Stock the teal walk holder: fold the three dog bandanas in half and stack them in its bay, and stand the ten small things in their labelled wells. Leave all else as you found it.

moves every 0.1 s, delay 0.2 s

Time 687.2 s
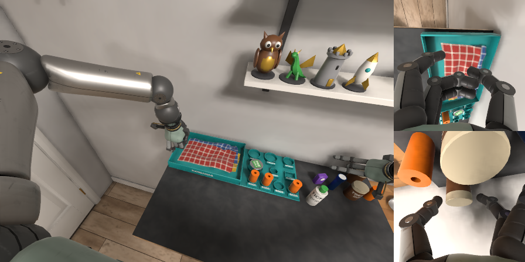C545 R668648339526581552411500545061t500460645i523602630m500539646r477600631e646565230 L486636368510595530529469590000t500522637i523468646m500520610r477520610e415538325

hold
R499498499
R499497499
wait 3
Rt500503500m500497500r500503498
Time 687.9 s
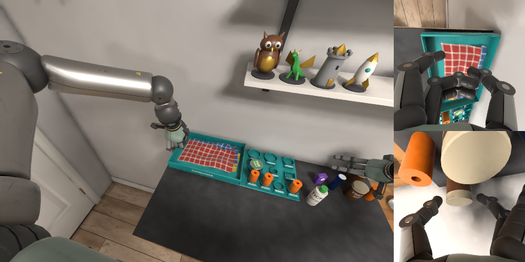C545 R668648339526581552411500545061t500460645i523602630m500539646r477600631e646565230 L486636368510595530529469590000t500522637i523468646m500520610r477520610e415538325

Rt500505500m500495500
hold
Rt500505500m500495500
Rt500505500m500495500
Rt500505500m500495500
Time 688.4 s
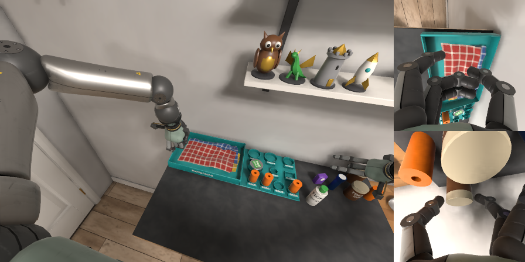C545 R668648339526581552411500545053t500463645i523602630m500535646r477602629e646565230 L486636368510595530529469590000t500522637i523468646m500520610r477520610e415538325

Rt500505500m500495500
Rt500505500m500495500
Rt500502500m500501500
Rt500504499i500499501m500493499r500499501
